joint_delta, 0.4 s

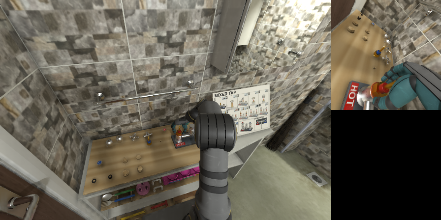R joints 11 25 -17 98 50 64 -111, 486 -75 103, 0 -1 -100, 50 86 -1, 35, tips 13 15 104, 20 63 105, 5 63 105. Torso joints 424. Camera 23 135 668, 75 -21 -63, -27 -96 0

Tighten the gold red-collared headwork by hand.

R511524507466487543471501t500500501i500500500m500500500
